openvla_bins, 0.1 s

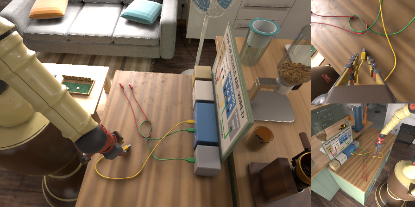R -137 176 762, 10 31 94, 63 71 -31, 28. Base. Camera 768, -1 -58 -81

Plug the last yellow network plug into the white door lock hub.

128 128 129 128 134 136 54 128 128 128
